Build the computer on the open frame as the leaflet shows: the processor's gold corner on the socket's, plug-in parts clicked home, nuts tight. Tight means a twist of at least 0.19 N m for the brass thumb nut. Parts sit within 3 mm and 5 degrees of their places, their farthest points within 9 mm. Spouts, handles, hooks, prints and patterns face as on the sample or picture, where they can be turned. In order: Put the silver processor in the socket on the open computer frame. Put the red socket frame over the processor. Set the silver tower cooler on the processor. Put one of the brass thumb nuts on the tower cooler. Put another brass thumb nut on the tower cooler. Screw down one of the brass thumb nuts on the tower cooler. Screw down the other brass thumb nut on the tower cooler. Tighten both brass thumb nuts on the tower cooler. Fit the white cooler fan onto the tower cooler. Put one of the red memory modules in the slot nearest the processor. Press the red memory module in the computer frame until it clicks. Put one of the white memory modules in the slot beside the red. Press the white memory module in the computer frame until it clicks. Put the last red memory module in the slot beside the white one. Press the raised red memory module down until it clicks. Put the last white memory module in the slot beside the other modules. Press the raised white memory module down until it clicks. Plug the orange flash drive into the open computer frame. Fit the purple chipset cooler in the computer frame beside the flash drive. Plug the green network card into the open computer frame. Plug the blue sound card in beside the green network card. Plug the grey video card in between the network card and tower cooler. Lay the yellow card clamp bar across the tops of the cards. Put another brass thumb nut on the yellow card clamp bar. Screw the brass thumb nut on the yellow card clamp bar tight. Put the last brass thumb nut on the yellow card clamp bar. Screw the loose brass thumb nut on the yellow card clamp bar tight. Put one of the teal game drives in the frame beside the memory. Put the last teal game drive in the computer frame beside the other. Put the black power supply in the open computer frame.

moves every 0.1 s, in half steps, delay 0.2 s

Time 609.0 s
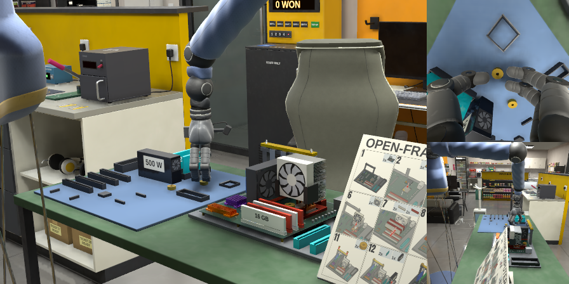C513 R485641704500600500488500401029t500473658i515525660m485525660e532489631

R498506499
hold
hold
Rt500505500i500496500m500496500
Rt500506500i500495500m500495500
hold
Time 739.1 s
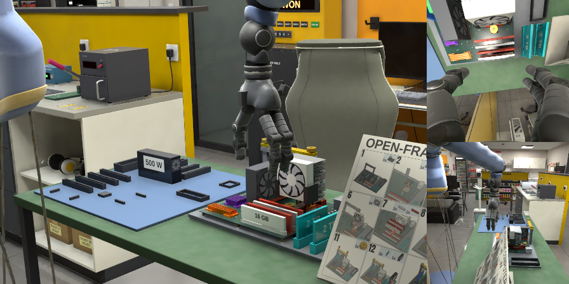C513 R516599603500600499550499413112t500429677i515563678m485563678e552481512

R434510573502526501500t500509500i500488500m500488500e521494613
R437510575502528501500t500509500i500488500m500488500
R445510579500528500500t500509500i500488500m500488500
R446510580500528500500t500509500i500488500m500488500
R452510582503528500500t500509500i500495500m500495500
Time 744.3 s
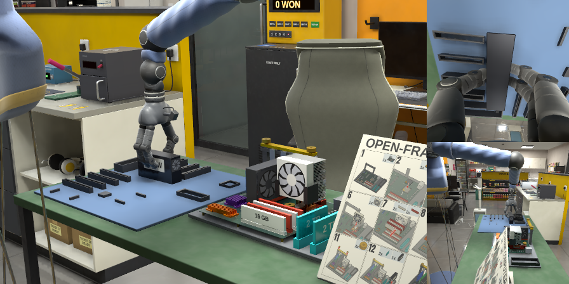C513 R452630724500600500431500427035t500470676i515528678m485528678e515500649

Rt500534485i500474490m500473490
R497490498t500532486m500474491
R497484498t500532486m500474491
R496476499
R497468500
R498462499e503476502
R498456499
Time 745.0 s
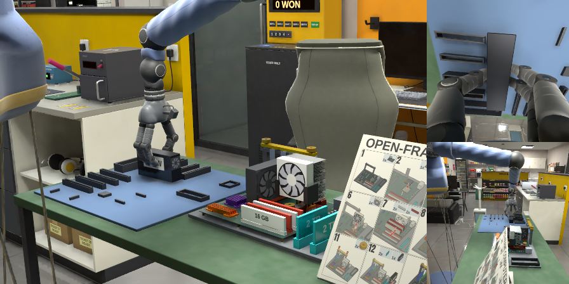C513 R451628724500600501431500427033t500472676i515528678m485528678e515499649

R497464500
hold
hold
R498494499
hold
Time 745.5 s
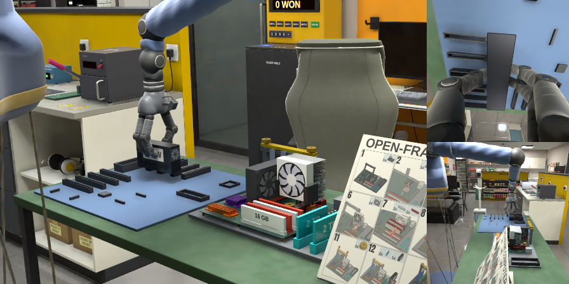C513 R451622724500600501431500427033t500472676i515528678m485528678e516495649

hold
hold
R497492498
hold
R497492498
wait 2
R506464492500506500500
R516436482500510500500
R537422463500514500500
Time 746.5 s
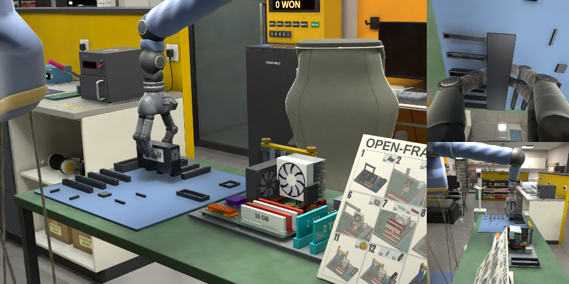C513 R452622724500600500431500427033t500472676i515528678m485528678e517494648

R557432443498518499500e552450446
R574446430498522499500e560442432
R579458426500522500500e561454423
R582470422498524499500e564478410
R582470422497526500500e559486409
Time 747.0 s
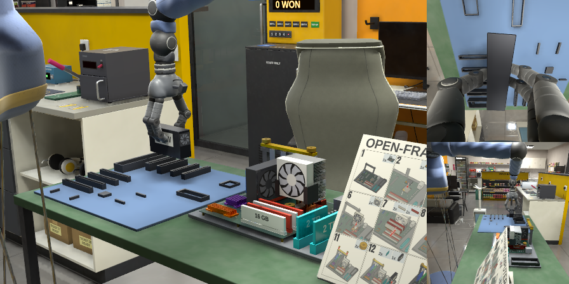C513 R465607711500600501421501439033t500472676i515528678m485528678e531482632

R580468425497526500500e555482409
R581466423498528499500e552484402
R582458426498528499500
R582456426497528498500
R583458427496530499500
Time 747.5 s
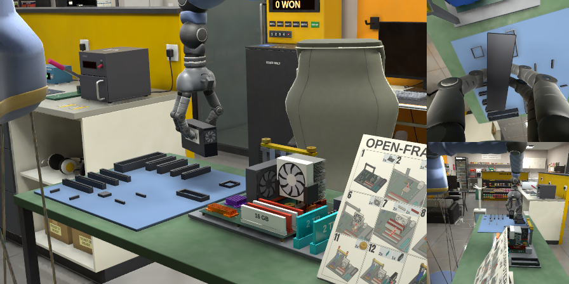C513 R488601691500600500408500460033t500472676i515528678m485528678e546477606

R581456430497530500500
R581452430498530499500
R581450430497530498500e520448413
R581452430496532499500e516452415
R584454430496532499500e516476405
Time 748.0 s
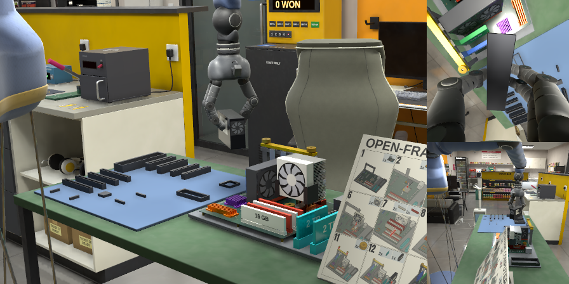C513 R510591672500600498401500486033t500472676i515528678m485528678e554472580

R587462422496532499500e514500396
R583470424498532499500e509506400
R584476423498532499500e505508402
R583480424498530499500e501512411
R582488422496530499500e499516417
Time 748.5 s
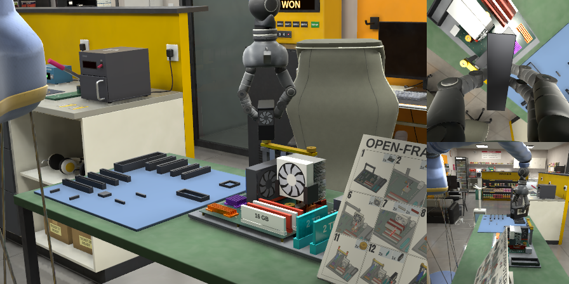C513 R530583655499600496401500512033t500472676i515528678m485528678e557470558

R580496422496530499500e498518419
R578504421498528499500e492518420
R579508419498528499500
R578516421498528499500
R575524421497526500500
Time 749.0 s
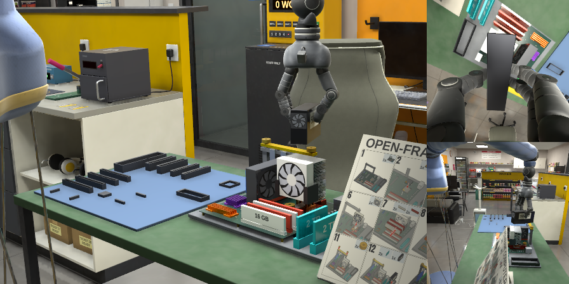C513 R552583634497600495408500538033t500472676i515528678m485528678e556474534

R571536423497526500500
R568546428498526499500
R559562437498524499500
R550574445498522499500
R537582460498520499500
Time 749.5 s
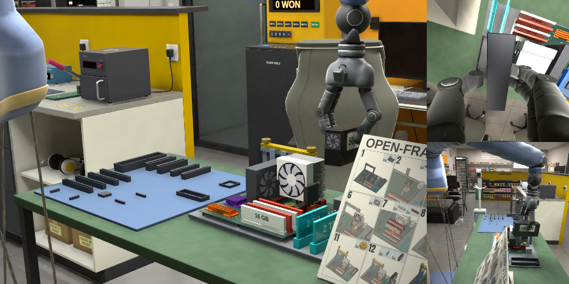C513 R574595612495600494421500561033t500472676i515528678m485528678e553479517

R523582472498518499500
R509568487501512498500
R502550494501508498500
R497524498i500474490m500473490
hold
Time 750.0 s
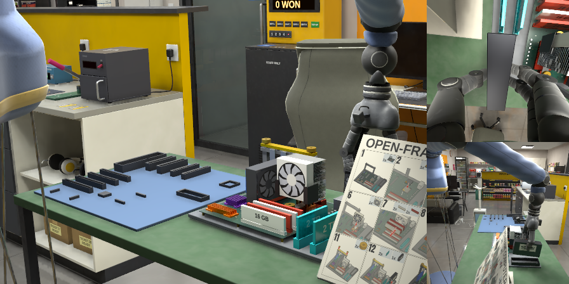C513 R582615604493600494431500572033t500472676i515528678m485528678e554481519

hold
R496490499
hold
hold
R497490500
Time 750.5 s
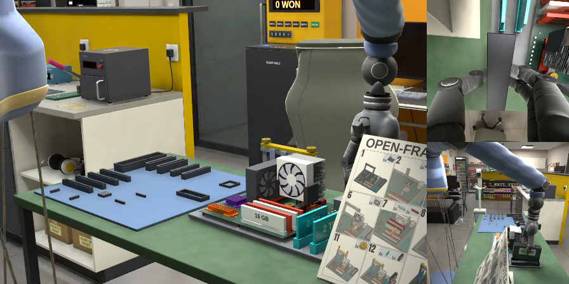C513 R582619604494600494432500573033t500472676i515528678m485528678e554482520

R496490502
hold
hold
hold
R492498497
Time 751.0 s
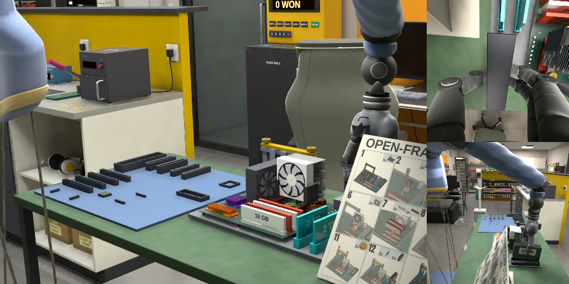C513 R582619605494600494432500573033t500472676i515528678m485528678e554482520

R490504497
R491506498
R497504500
R500502500
R500498503
R500496503
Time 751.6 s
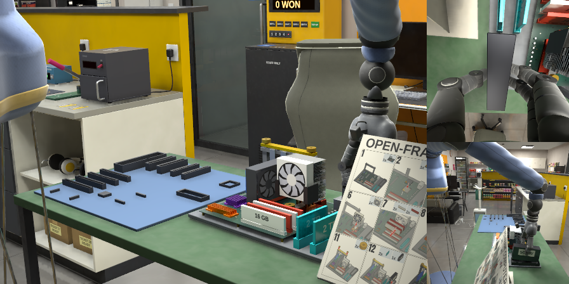C513 R581622605494600494432500573033t500472676i515528678m485528678e554482521

R500496503
R498498499504500498500
R495500496506500495500
R492502494508500493500
R492502494507500490500
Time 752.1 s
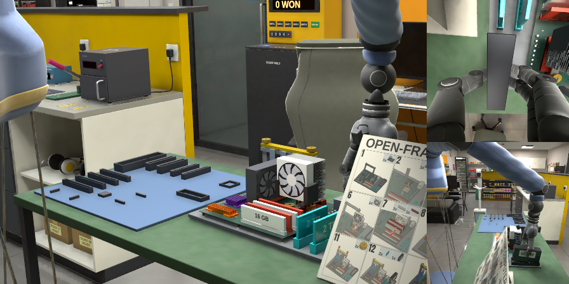C513 R582624605494600495432500573033t500472676i515528678m485528678e554482522

R492504497506500492500
R494506498
R496506499503500500500
R496504499
R496502499
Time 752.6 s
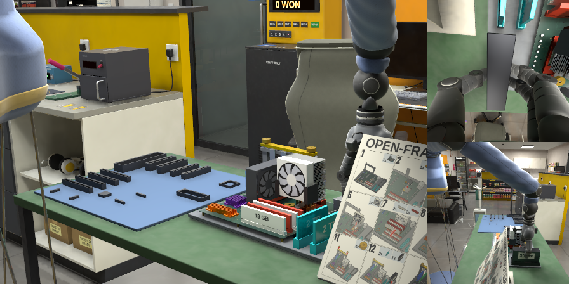C513 R581627604500600499432500573033t500472676i515528678m485528678e553483517

R496498499
hold
hold
R497498500t500516495i500486496m500486496
Rt500499500i500499500m500499500
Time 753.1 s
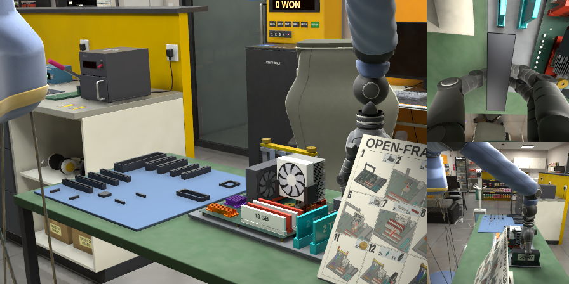C513 R581629604500600500432500573033t500472676i515528678m485528678e553483517

Rt500499500i500502500m500501500
Rt500498500i500503500m500503500
Rt500498500i500504500m500504500
hold
hold
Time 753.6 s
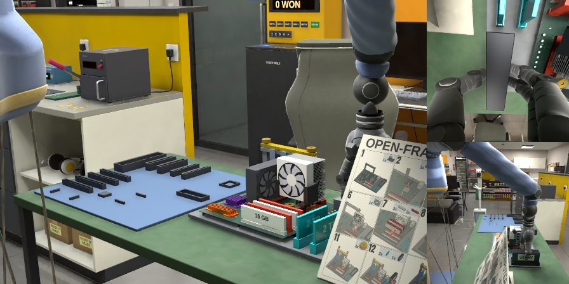C513 R581629604500600500432500573039t500468676i515530678m485529678e553483517

hold
R497482498
R497458498
R498432499m500501500
R497412498t500499500
R497402498t500491500i500508500m500508500
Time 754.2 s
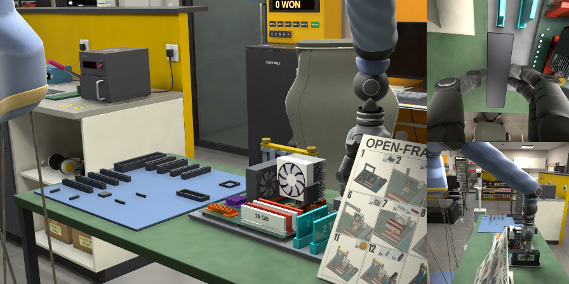C513 R581625604500600500432500573043t500467676i515532678m485532678e553482515

R497396500t500483500i500517500m500517500
R497394500t500484500i500517500m500516500
R497394500m500511500
R498398499e494500491
R497410500t500498500e497502498
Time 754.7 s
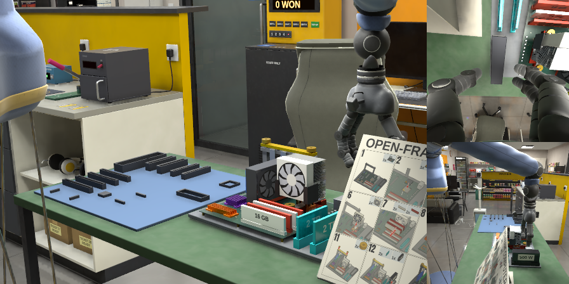C513 R581598604500600501432499573074t500451677i515548678m485547678e550480505

R497430500
R497458500
R496480499
R496486499
R497486500
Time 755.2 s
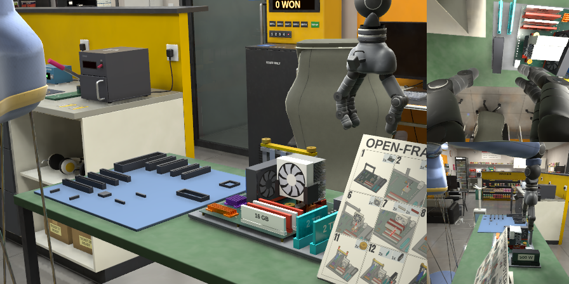C513 R581582604500600501432499573079t500448677i515550678m485550678e549480503

R496486499
R496486499
R496486499
R496488499
hold
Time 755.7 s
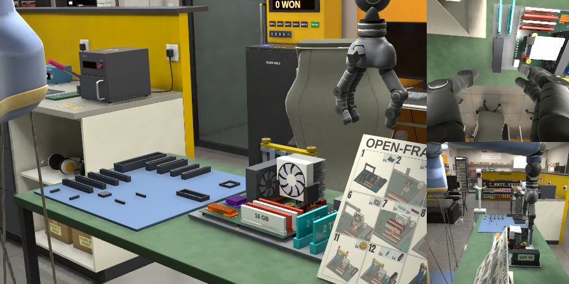C513 R581579604500600500432499573079t500448677i515550678m485550678e549479503

hold
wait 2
R497496498
R498496496
hold
Re502484507
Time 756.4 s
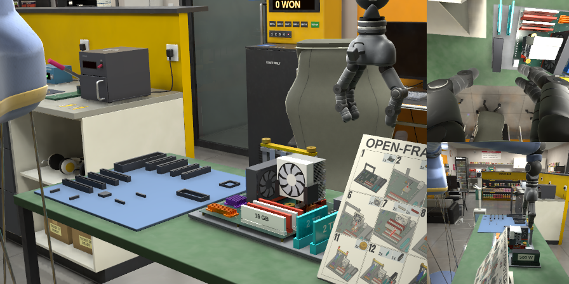C513 R581578604500600500432500573079t500448677i515550678m485550678e549478503

hold
hold
hold
hold
hold
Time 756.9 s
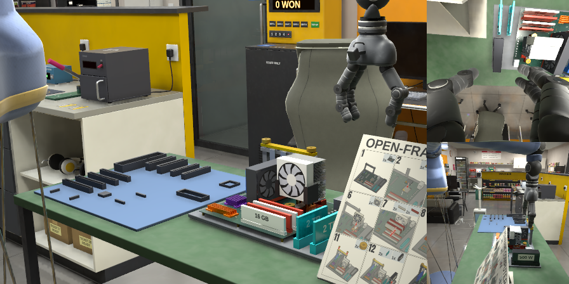C513 R581578604500600500432500573079t500448677i515550678m485550678e549478503

hold
hold
hold
hold
hold
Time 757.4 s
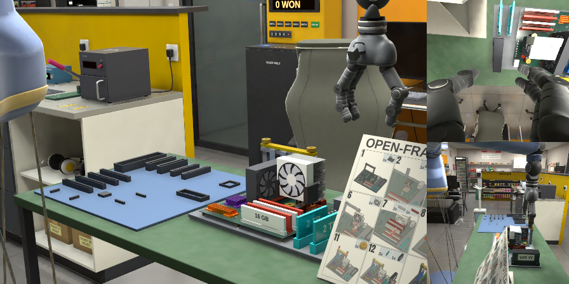C513 R581578604500600500432500573079t500448677i515550678m485550678e549478503

done
